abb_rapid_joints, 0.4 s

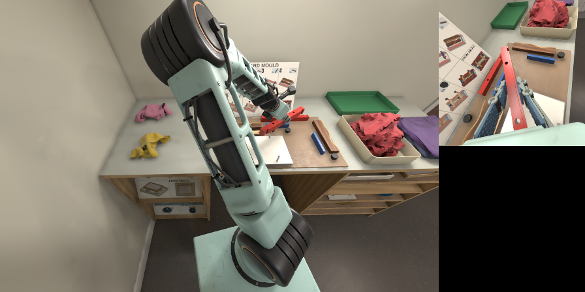R joints -32 40 -62 121 -3 8 -123, 487 -312 170, 25 -65 -71, -93 -36 0, 24. Torso joints 378. Base. Camera -6 116 669, 62 -15 -77, -24 -97 0
MoveAbsJ [-31.7,39.7,-62.2,120.7,-3.2,8.3,-122.6], vmax, fine, tool0;
g_MoveTo 24.4;
Set_torso [378.1];
Set_base [0.0,0.0,0.0];

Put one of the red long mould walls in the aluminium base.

MoveAbsJ [-42.9,57.3,-69.9,101.9,10.0,44.2,-102.6], vmax, fine, tool0;
g_MoveTo 13.5;
Set_base [0.0,0.1,0.0];
